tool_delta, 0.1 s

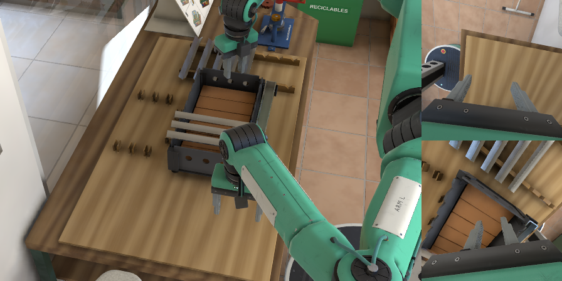R 84 973 1253, -1 100 1, 84 0 54, 36. L 78 980 767, 1 100 0, -98 1 21, 80. Base. Camera 1121, 1 71 71, 100 -2 0

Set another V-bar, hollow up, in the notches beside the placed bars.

R524528501499499518500 L500500500500500500500 B500500500
